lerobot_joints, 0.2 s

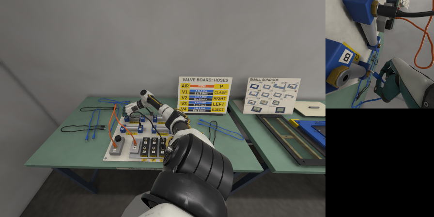R joints 23 51 59 109 -62 -148, 557 -520 87, 88 -8 -47, 9 100 0, 2, tips 19 34 106, 19 57 107, 6 46 62, -11 43 55, -22 42 50. Torso joints 409. Base. Head -64 40. Camera 32 -83 660, 32 -68 -65, -90 -43 1
{"j1.pos": 23.3, "j2.pos": 50.8, "j3.pos": 59.1, "j4.pos": 109.2, "j5.pos": -61.8, "j6.pos": -147.5, "grip.pos": 2, "thumb_x.pos": 19.2, "thumb_y.pos": 34.4, "thumb_z.pos": 106.3, "index_x.pos": 18.7, "index_y.pos": 57.2, "index_z.pos": 107.2, "middle_x.pos": 6.3, "middle_y.pos": 45.5, "middle_z.pos": 62.2, "ring_x.pos": -10.7, "ring_y.pos": 43.4, "ring_z.pos": 55.3, "little_x.pos": -22.0, "little_y.pos": 41.8, "little_z.pos": 50.5, "t1.pos": 409.0, "forward.pos": 0.0, "left.pos": 0.0, "turn_left.pos": 0.0, "pan.pos": -64.4, "tilt.pos": 40.4}

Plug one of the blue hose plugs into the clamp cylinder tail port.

{"j1.pos": 23.4, "j2.pos": 51.0, "j3.pos": 59.3, "j4.pos": 109.2, "j5.pos": -61.8, "j6.pos": -147.3, "grip.pos": 0, "thumb_x.pos": 19.3, "thumb_y.pos": 43.3, "thumb_z.pos": 102.2, "index_x.pos": 20.8, "index_y.pos": 47.8, "index_z.pos": 100.7, "middle_x.pos": 6.3, "middle_y.pos": 45.5, "middle_z.pos": 62.3, "ring_x.pos": -10.8, "ring_y.pos": 43.5, "ring_z.pos": 54.9, "little_x.pos": -21.3, "little_y.pos": 41.9, "little_z.pos": 50.5, "t1.pos": 409.0, "forward.pos": -0.1, "left.pos": -0.1, "turn_left.pos": 0.0, "pan.pos": -64.4, "tilt.pos": 40.5}
